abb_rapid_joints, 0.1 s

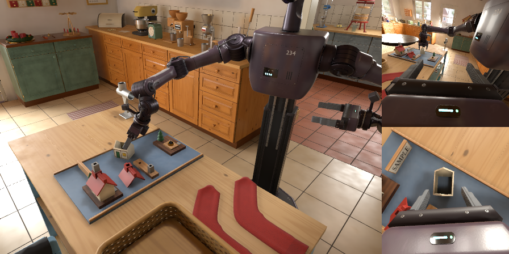R joints 52 56 -50 71 -80 -50 -19, 555 -511 89, 18 -47 -87, -93 -36 0, 80. L joints -43 65 43 126 -57 63 -137, 312 195 318, -4 -100 -7, -100 4 6, 110. Torso joints 750. Base. Camera 1241 212 712, -75 -44 -50, -51 86 1
T_ROB_R: MoveAbsJ [51.9,55.6,-50.0,70.8,-79.5,-50.4,-19.2], vmax, fine, tool0;
T_ROB_R: g_MoveTo 80.3;
T_ROB_L: MoveAbsJ [-43.4,64.8,42.5,126.0,-56.8,62.9,-137.3], vmax, fine, tool0;
T_ROB_L: g_MoveTo 110.0;
Set_torso [750.4];
Set_base [0.0,0.0,0.0];

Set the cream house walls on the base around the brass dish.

T_ROB_R: MoveAbsJ [54.7,51.5,-51.0,62.6,-78.7,-55.1,-16.9], vmax, fine, tool0;
T_ROB_L: MoveAbsJ [-43.5,64.7,42.6,126.1,-57.0,63.0,-137.4], vmax, fine, tool0;
Set_base [0.0,-0.1,0.0];
